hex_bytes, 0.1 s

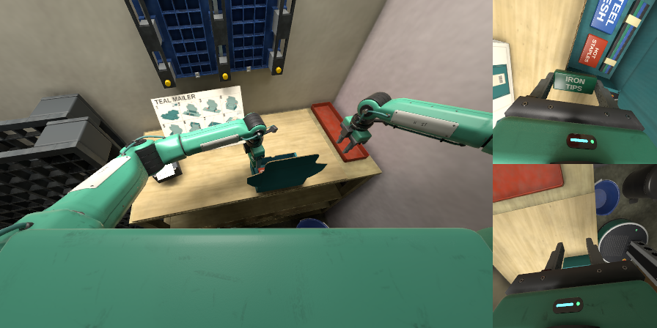R 416 564 452, 0 100 1, 19 1 -98, 45. L 38 633 435, 5 100 2, 33 0 -94, 81. Base. Head 0 57. Camera 757, 0 84 54, 100 0 0

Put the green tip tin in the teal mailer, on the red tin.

8008008008008008009838DD88A80A7F07FA8844D5800800800800800
